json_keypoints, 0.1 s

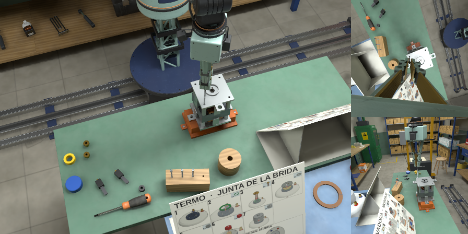R 852 -93 324, 0 0 -100, -87 49 0, 7. Base. Camera 1534 -377 1286, -52 14 -85, 30 95 -3
{"arm": {"points": [852.2, -92.6, 443.6, 864.3, -99.7, 323.6, 840.4, -86.1, 323.6]}, "base": [0.0, 0.0, 0.000]}

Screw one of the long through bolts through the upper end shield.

{"arm": {"points": [852.0, -92.6, 440.3, 861.1, -97.9, 320.4, 843.3, -87.8, 320.3]}, "base": [0.0, 0.1, 0.000]}
